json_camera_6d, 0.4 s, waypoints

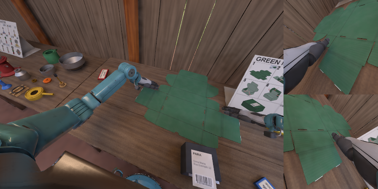R 475 161 556, -8 71 70, -15 -70 70, 30, tips 55 104 74, 27 143 97, 4 154 102. L 22 -5 694, 0 74 68, -79 41 -45, 29, tips 55 -104 74, 27 -143 97, 4 -153 102. Base. Head 20 50. Camera 1333, 0 -64 -76
{"right": {"position": [0.475, 0.161, 0.556], "rotation": [-0.986, 0.047, -0.162, -0.148, -0.703, 0.696], "gripper": 0.030, "thumb": [0.055, 0.104, 0.074], "index": [0.027, 0.143, 0.097], "middle": [0.004, 0.154, 0.102]}, "left": {"position": [0.022, -0.005, 0.694], "rotation": [0.609, 0.537, -0.584, -0.793, 0.409, -0.450], "gripper": 0.029, "thumb": [0.055, -0.104, 0.074], "index": [0.027, -0.143, 0.097], "middle": [0.004, -0.153, 0.102]}, "base": [0.000, 0.000, 0.000], "head": [0.346, 0.871]}

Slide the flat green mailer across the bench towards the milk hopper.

{"right": {"position": [0.475, 0.179, 0.576], "rotation": [-0.986, 0.047, -0.163, -0.149, -0.700, 0.698], "gripper": 0.030, "thumb": [0.056, 0.104, 0.074], "index": [0.027, 0.142, 0.097], "middle": [0.004, 0.153, 0.103]}, "left": {"position": [0.023, 0.013, 0.716], "rotation": [0.607, 0.540, -0.583, -0.795, 0.412, -0.445], "gripper": 0.029, "thumb": [0.056, -0.104, 0.074], "index": [0.026, -0.143, 0.097], "middle": [0.004, -0.153, 0.103]}, "base": [0.000, 0.000, 0.000], "head": [0.346, 0.871]}
